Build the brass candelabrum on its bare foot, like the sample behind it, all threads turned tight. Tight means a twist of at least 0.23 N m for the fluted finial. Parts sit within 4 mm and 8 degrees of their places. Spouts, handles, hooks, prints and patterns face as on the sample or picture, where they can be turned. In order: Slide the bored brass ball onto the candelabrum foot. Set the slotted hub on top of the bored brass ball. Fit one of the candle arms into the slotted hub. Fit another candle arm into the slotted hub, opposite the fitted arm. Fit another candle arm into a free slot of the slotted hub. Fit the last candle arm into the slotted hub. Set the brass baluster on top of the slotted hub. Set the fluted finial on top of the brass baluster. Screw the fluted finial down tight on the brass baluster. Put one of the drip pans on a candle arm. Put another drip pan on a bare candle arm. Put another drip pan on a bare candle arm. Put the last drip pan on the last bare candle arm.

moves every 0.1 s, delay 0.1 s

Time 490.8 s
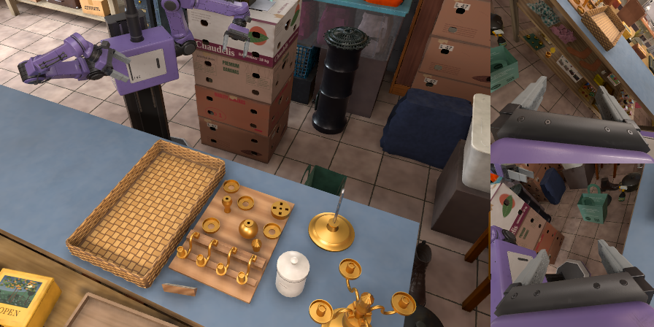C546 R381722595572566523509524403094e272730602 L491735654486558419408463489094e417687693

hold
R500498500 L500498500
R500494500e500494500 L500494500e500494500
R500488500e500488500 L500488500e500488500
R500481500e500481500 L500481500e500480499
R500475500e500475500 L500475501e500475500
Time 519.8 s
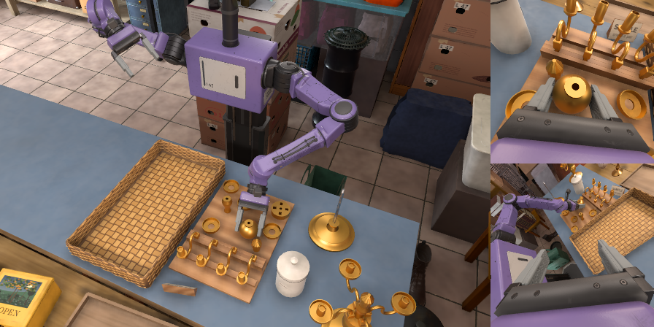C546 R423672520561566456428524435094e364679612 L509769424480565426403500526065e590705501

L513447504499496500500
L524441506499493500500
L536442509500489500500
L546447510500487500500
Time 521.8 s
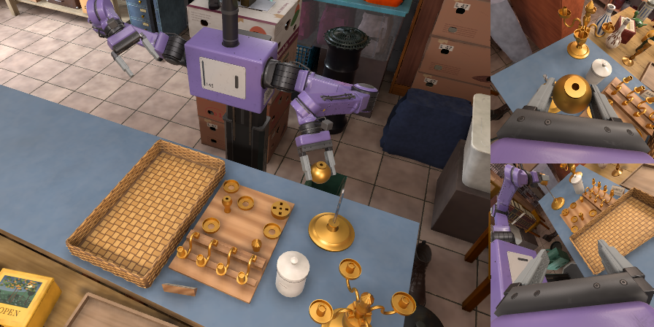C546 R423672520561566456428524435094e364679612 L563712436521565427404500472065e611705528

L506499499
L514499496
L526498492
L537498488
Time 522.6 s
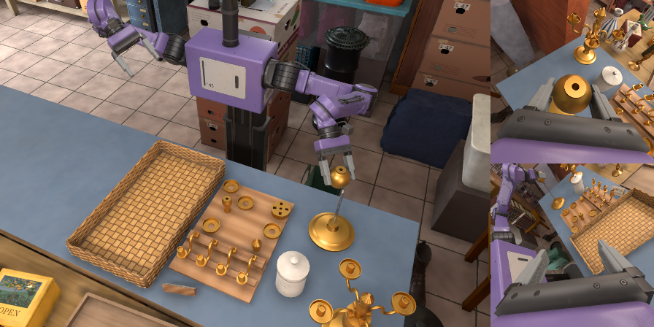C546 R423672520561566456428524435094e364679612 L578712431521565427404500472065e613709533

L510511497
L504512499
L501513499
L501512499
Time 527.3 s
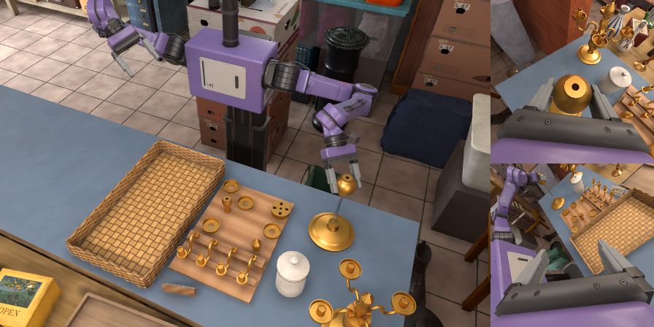C546 R423672520561566456428524435094e364679612 L582719430521565427404500472065e614711536

L504502503
L503504502
L501505501
L500504501
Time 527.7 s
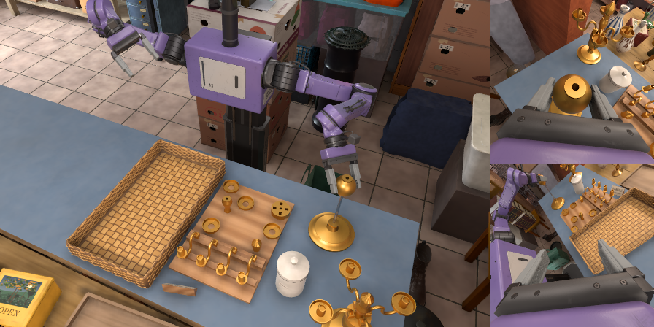C546 R423672520561566456428524435094e364679612 L582720430521565427404500472065e614711537

hold
hold
hold
L500507501
L500517501
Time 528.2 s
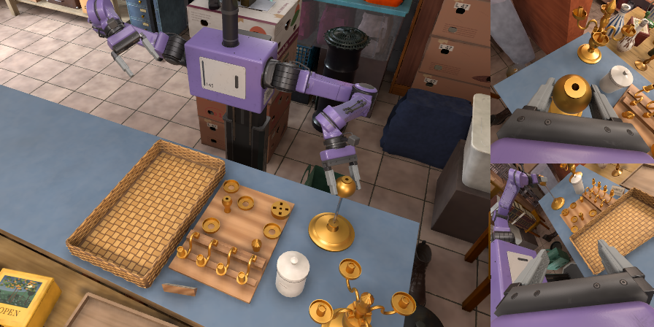C546 R423672520561566456428524435094e364679612 L582721430521565427404500472065e614711537

L500532501
L500542501
L500549501
L500552501
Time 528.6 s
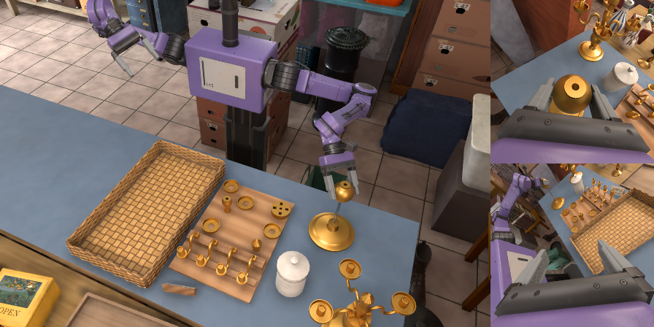C546 R423672521561566456428524435094e364679612 L582728430522564427404500472065e615713539

L500554501
L500553501
L500549501
L500542501
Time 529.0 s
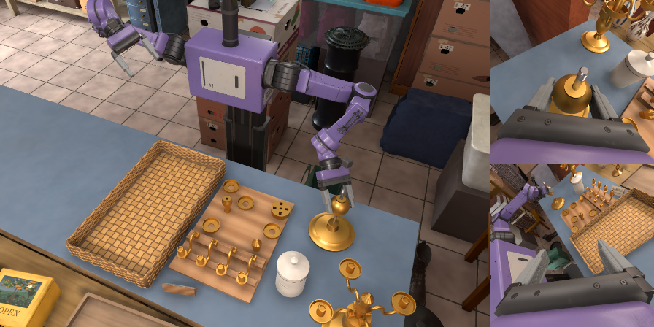C546 R423672521561566456428524435094e364679612 L582745430522564427404500472065e615715541

L500532501
L500521501
L500511501
hold
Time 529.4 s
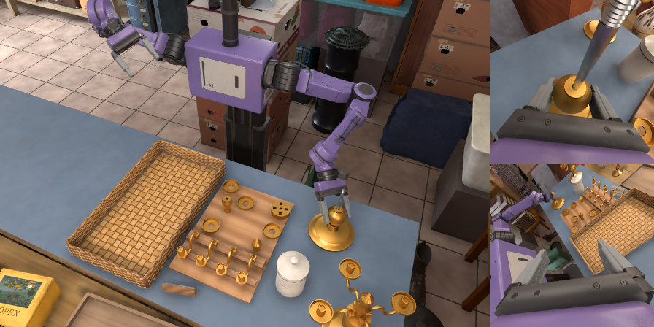C546 R423672520561566456428524435094e364679612 L582757430521564427404500472065e615715541

hold
hold
hold
L500501500500500500513
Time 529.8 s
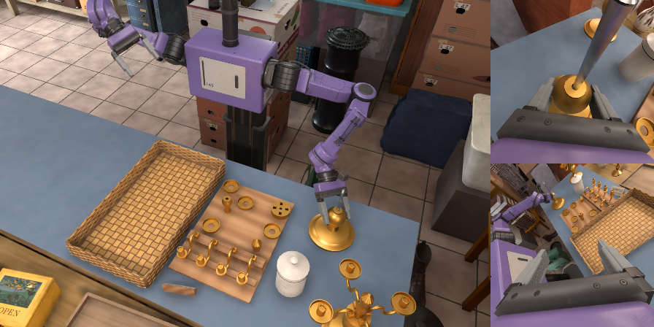C546 R423672521561566456428524435094e364679612 L582758430521564426404500472065e615715541

hold
hold
hold
L499496503
L498490508e502497506
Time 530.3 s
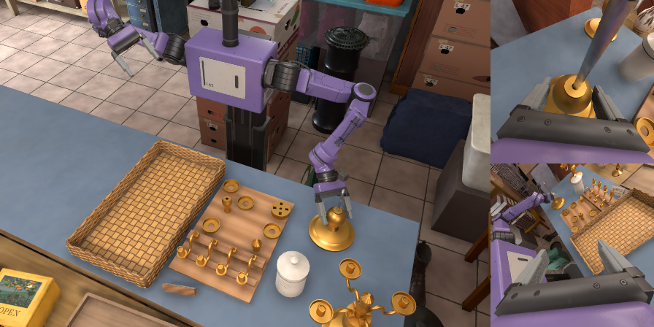C546 R423672521561566456428524435094e364679612 L582758430521564426404500472078e615715541

L493481516500499500500e502499509
L486473525501498500500
L472476531501496501500
L458488532502493501500
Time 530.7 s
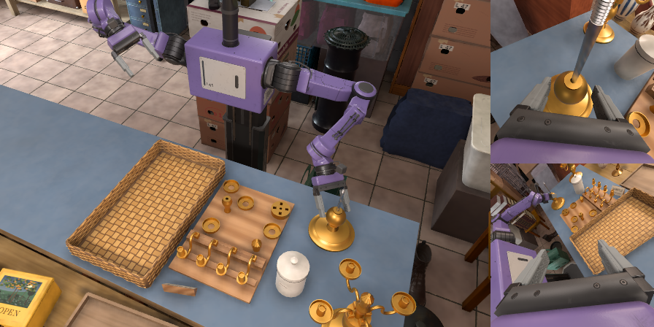C546 R423672521561566456428524435094e364679612 L580752435522564427404500471078e616715544

L445503531503491501500
L438512528503490501500
L436517527503489501500
L435518527503489501500
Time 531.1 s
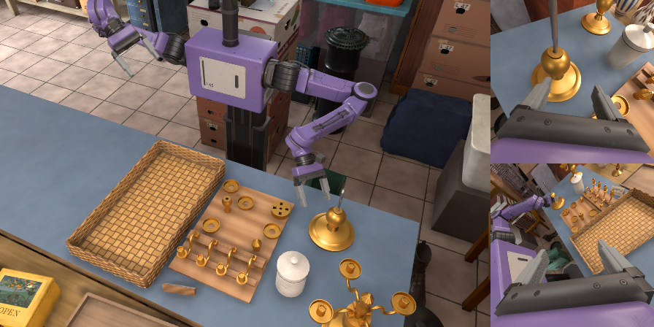C546 R423672521561566456428524435094e364679612 L563752444528567431407500463078e614712537

L437518527503489501504
L440516526503490501500
L449514522503491501500
L461511517503493501500
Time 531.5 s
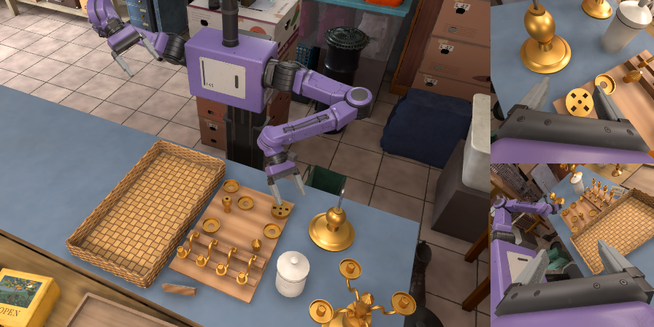C546 R423672521561566456428524435094e364679612 L544758452535569436412500452082e604703516

L474508511
L486504506501498501500
hold
hold
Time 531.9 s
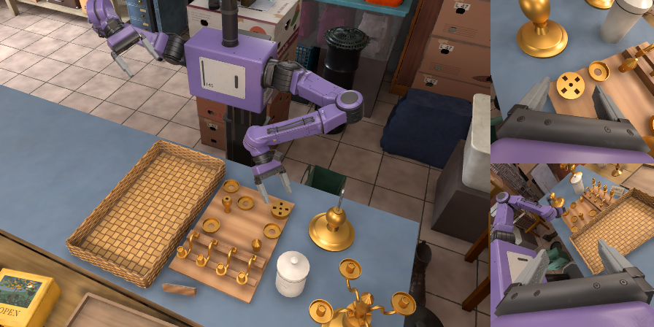C546 R423672521561566456428524435094e364679612 L535760456537570439415500448082e594699505

L500500501
hold
hold
L503508496
L506516492
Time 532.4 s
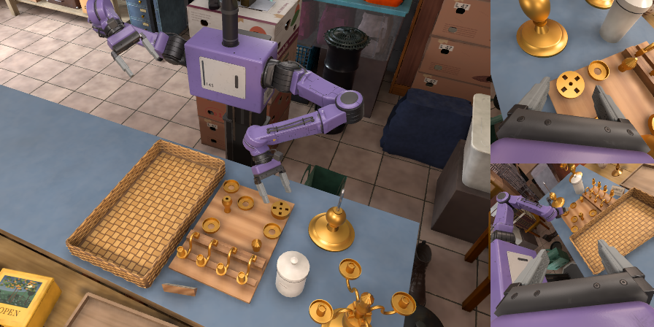C546 R423672521561566456428524435094e364679612 L535760456537570439415500448082e594699505

L509525488
L510529486
L508527486
L506522489
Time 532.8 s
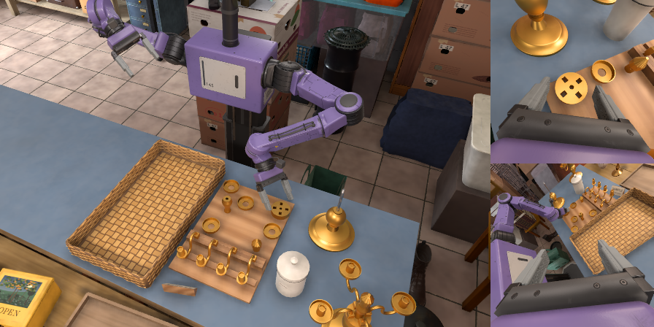C546 R423672521561566456428524435094e364679612 L538768452537570440415500448082e594701505

L504514494
L502507497
hold
hold
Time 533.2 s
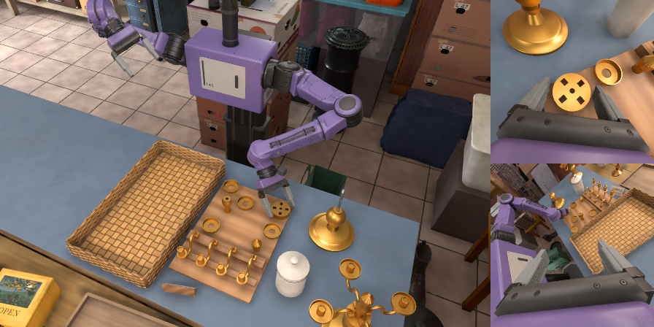C546 R423672521561566456428524435094e364679612 L539772450537570439415500448082e594702504

hold
L500500500500500500460
L500500500500500500460
L500500500500500500460
L500500500500500500490
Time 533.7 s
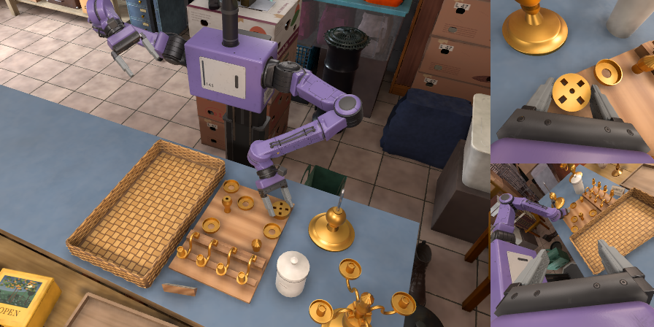C546 R423672521561566456428524435094e364679612 L539772450537570439415500448067e594702504

L500495500500500500490
L500486500500500500490
L501471499
L504454498500501500500
L509440496500503500500
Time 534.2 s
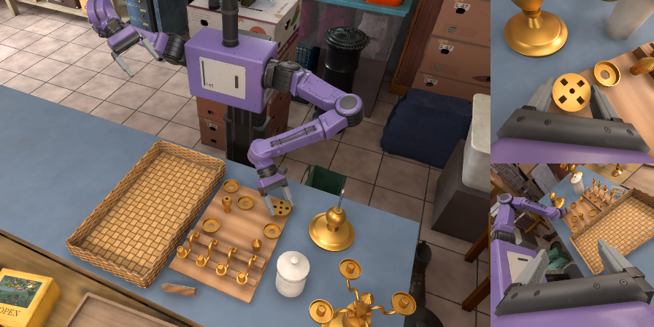C546 R423672520561566456428524435094e364679612 L539769450537571440415500448067e595701505

L516433493500505500500
L524431489500507500500
L530433485499509500500
L534434483499510500500
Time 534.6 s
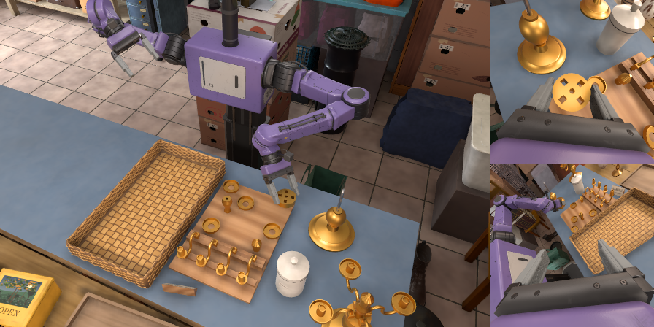C546 R423672521561566456428524435094e364679612 L543751448534571439412500452067e602700513

L536436482499511500500
L536437482499511499500
L534440483499511499500
L530448486499509499500
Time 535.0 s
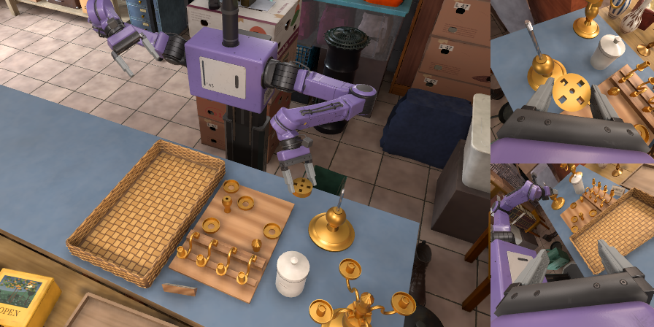C546 R423672520561566456428524435094e364679612 L554731442527571435407500462067e609704524

L523459489500507500500
L515473493500505500500
L508485496
hold
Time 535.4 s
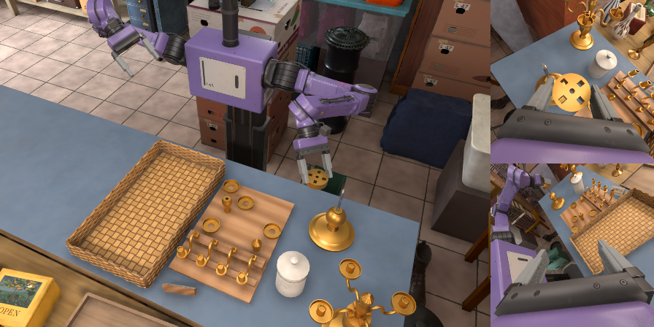C546 R423672521561566456428524435094e364679612 L562717438521571433404500470067e611705527

hold
hold
hold
L506499499
L514499496
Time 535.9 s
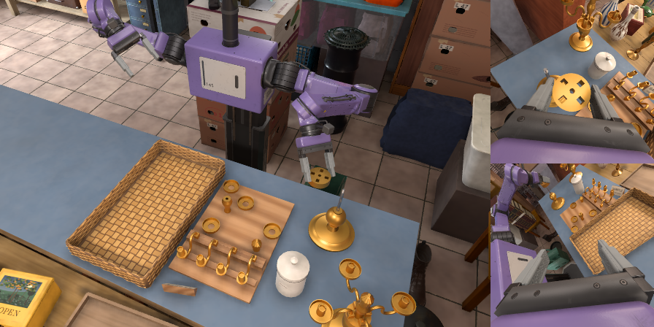C546 R423672520561566456428524435094e364679612 L563715438520571432404500471067e611706527

L526498491
L536498488
L543498485
L543500486e506508514
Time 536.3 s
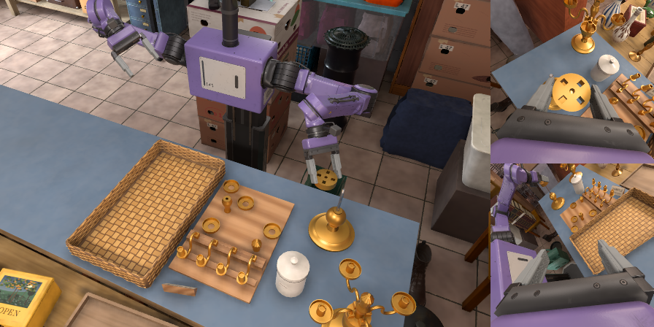C546 R423672521561566456428524435094e364679612 L569715436520571433404500472067e612707529

L533503489
L522508493
L510510497
L504512499
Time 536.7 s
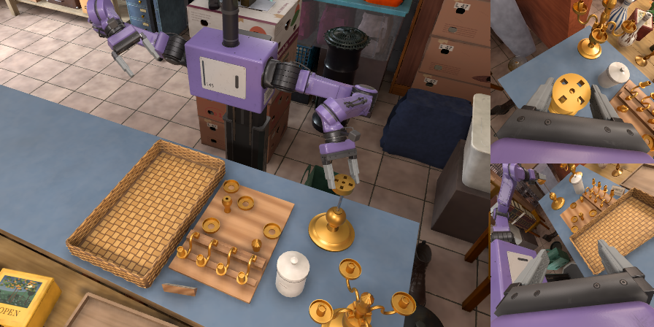C546 R423672520561566456428524435094e364679612 L581716432520571432404500472067e613710533

L501512499
L501513499
L500510502
L499507505
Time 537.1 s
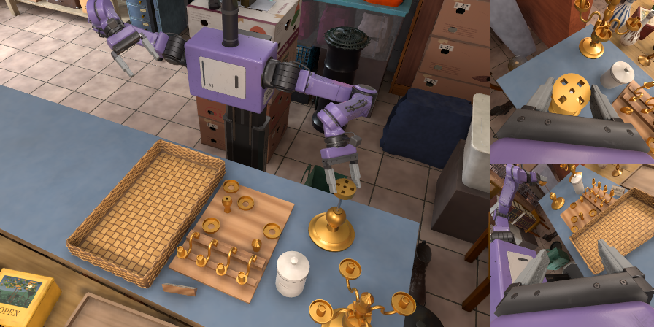C546 R423672521561566456428524435094e364679612 L582720431520571432404500471067e613711534

L499505504
L500506501
hold
L500501500
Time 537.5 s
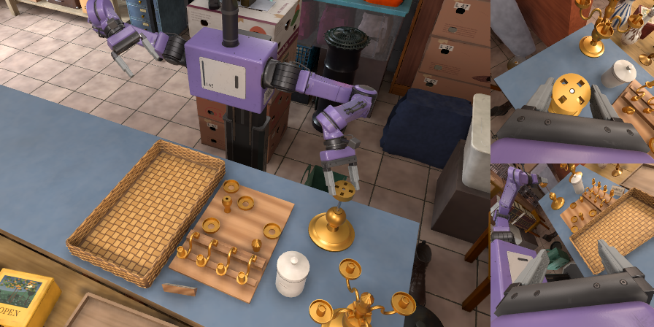C546 R423672520561566456428524435094e364679612 L582723431520571432404500471067e614712535

hold
hold
hold
L500508501
L500517501
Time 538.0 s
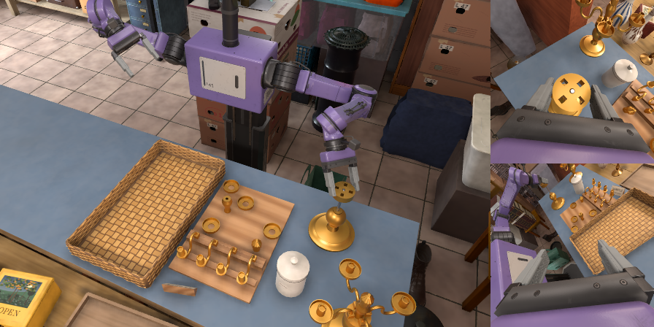C546 R423672520561566456428524435094e364679612 L582724431520571432404500471067e614712535

L500532501
L500541501
L500544501
L500540501
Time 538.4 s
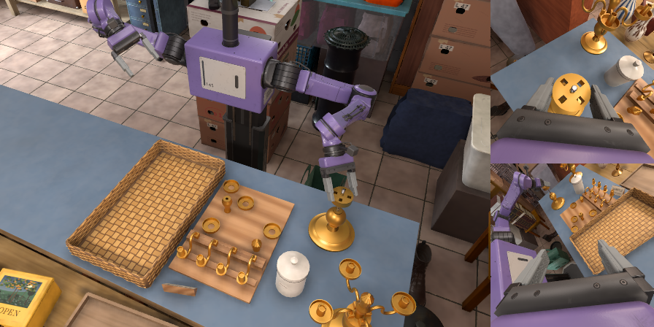C546 R423672521561566456428524435094e364679612 L582731431520571432404500471067e614713537

L500531501
L500521501
L500511501
hold
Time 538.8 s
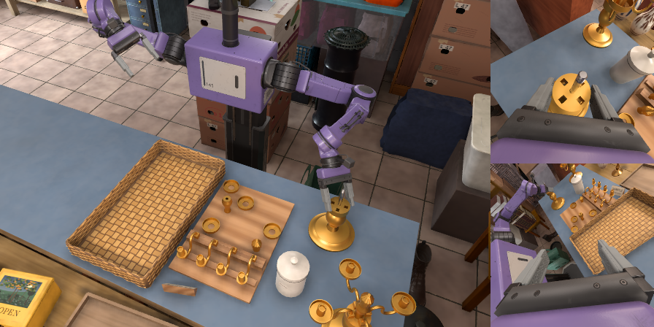C546 R423672520561566456428524435094e364679612 L582743431520571432404500471067e614715539

hold
hold
hold
L500501500500500500515
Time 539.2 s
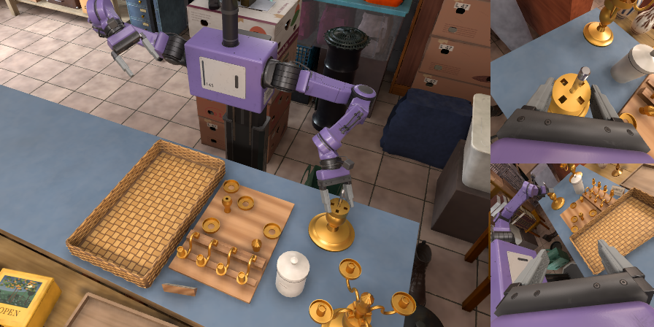C546 R423672521561566456428524435094e364679612 L582744431520571432404500471067e614716540

hold
hold
L500500500
L499496503
L498488508
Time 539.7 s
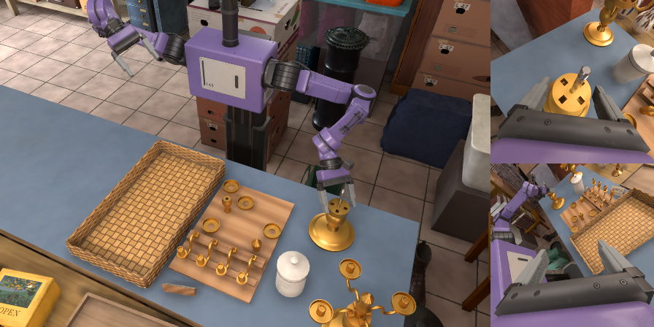C546 R423672521561566456428524435094e364679612 L582744431520571432404500471082e614716540

L491479514501501500500
L480471520502502500500
L462474519504506501500
L445486511507509501500
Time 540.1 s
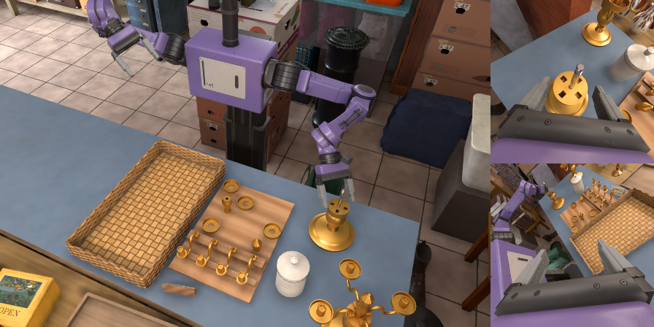C546 R423672521561566456428524435094e364679612 L580739435520571433404500472082e615716540

L432500503509512501500
L424510497510514501500
L422514495511515501500
L422515493511515501500
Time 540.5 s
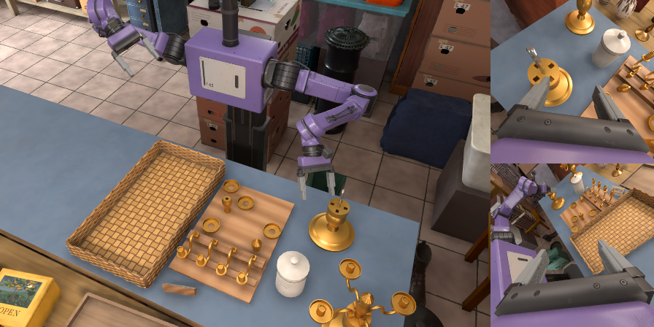C546 R423672521561566456428524435094e364679612 L561737437512576437401501483082e612709531

L423514491511515500500
L423514487511516500500
L424515483511516500460
L425515479511516500460e447476451
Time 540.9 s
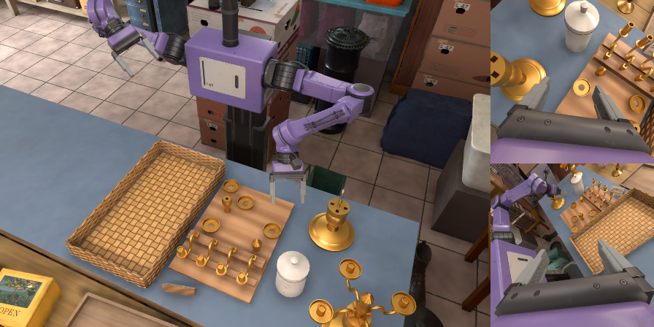C546 R423672521561566456428524435094e364679612 L537741434502583445400502499082e603697515

L426515476511515500460
L427514474511515500479
L427514472511515499500
L429513469510516499500
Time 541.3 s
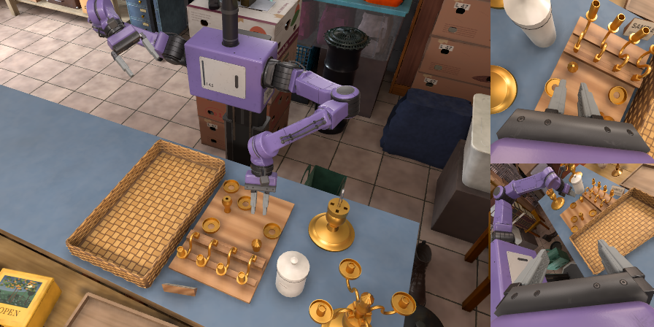C546 R423672521561566456428524435094e364679612 L515746427495590456401502515025e586690500

L431513468510516499500
L435512468509515499500
L444511472508512499500
L457508478506510499500
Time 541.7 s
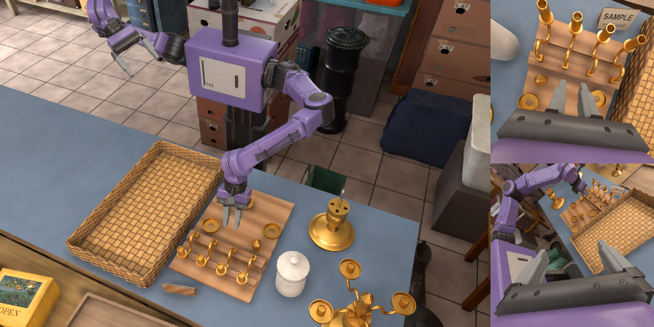C546 R423672521561566456428524435094e364679612 L494750417491594468405501532025e562690489

L471505486
L485502492
hold
hold
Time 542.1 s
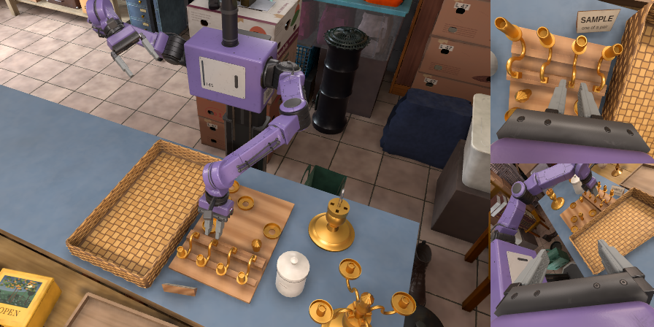C546 R423672521561566456428524435094e364679612 L482752412490596474408501540025e545693487

hold
hold
hold
hold
L499507498
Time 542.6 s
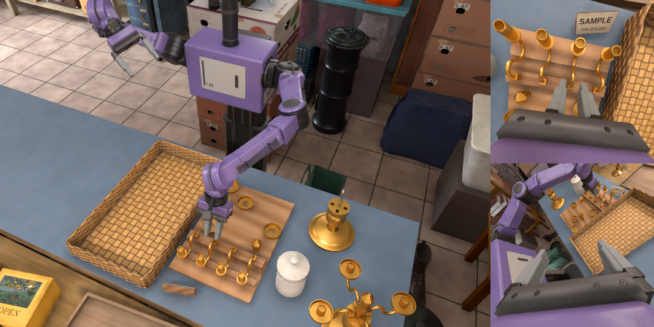C546 R423672521561566456428524435094e364679612 L482752411489596474408500540025e545693487

L499515495501500500500
L497523493
L497527492
L496524493
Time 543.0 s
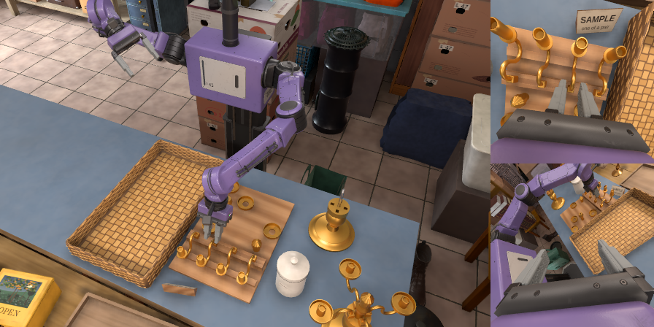C546 R423672521561566456428524435094e364679612 L481756410489596475408500540025e543695486

L498520495
L499512497
L500506499
hold
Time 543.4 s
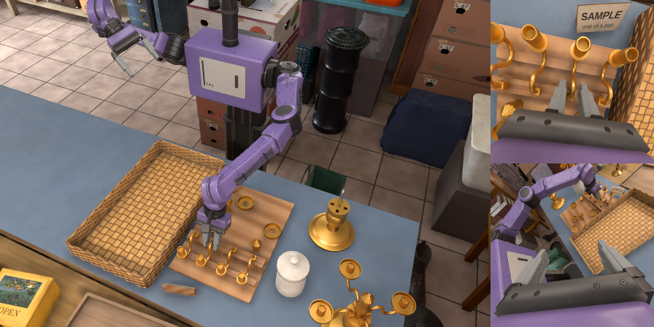C546 R423672521561566456428524435094e364679612 L480763408489596475408500540025e540699486

hold
hold
L500500500500500500475
hold
hold
